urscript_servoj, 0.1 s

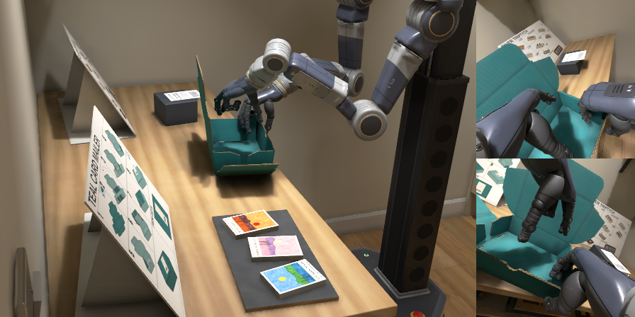R joints -17 1 -19 106 -29 -65 52, 460 -32 887, 25 16 -95, 96 -19 22, 35, tips 12 8 123, 21 57 126, 5 58 124, -10 41 62, -21 39 58. L joints -8 31 -4 90 29 -89 -17, 514 17 959, -11 -18 -98, -76 65 -4, 96, tips 15 12 123, 24 -104 125, 6 -106 126, -10 -40 66, -22 -39 59. Torso joints 630. Base. Camera 970 1481 1544, -27 -86 -43, -96 28 3
servoj([-0.2894, 0.0128, -0.3237, 1.8561, -0.5008, -1.1265, 0.9031]) # right
rq_move(163) # right
set_thumb([0.012, 0.008, 0.123]) # right
set_index([0.021, 0.057, 0.126]) # right
set_middle([0.005, 0.058, 0.124]) # right
set_ring([-0.010, 0.041, 0.062]) # right
set_little([-0.021, 0.039, 0.058]) # right
servoj([-0.1323, 0.5485, -0.0735, 1.5625, 0.5040, -1.5525, -0.3053]) # left
rq_move(0) # left
set_thumb([0.015, 0.012, 0.123]) # left
set_index([0.024, -0.104, 0.125]) # left
set_middle([0.006, -0.106, 0.126]) # left
set_ring([-0.010, -0.040, 0.066]) # left
set_little([-0.022, -0.039, 0.059]) # left
set_torso([0.630])
set_base([0.000, 0.000, 0.0000])

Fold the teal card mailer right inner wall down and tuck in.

servoj([-0.2855, 0.0032, -0.3198, 1.8355, -0.4926, -1.1049, 0.9181]) # right
rq_move(159) # right
set_thumb([0.012, 0.008, 0.124]) # right
set_middle([0.005, 0.059, 0.127]) # right
set_ring([-0.010, 0.040, 0.065]) # right
set_little([-0.020, 0.039, 0.058]) # right
servoj([-0.1322, 0.5518, -0.0733, 1.5585, 0.5044, -1.5525, -0.3055]) # left
set_index([0.024, -0.106, 0.125]) # left
set_middle([0.006, -0.106, 0.125]) # left
set_little([-0.022, -0.039, 0.058]) # left
set_base([0.000, 0.000, -0.0001])
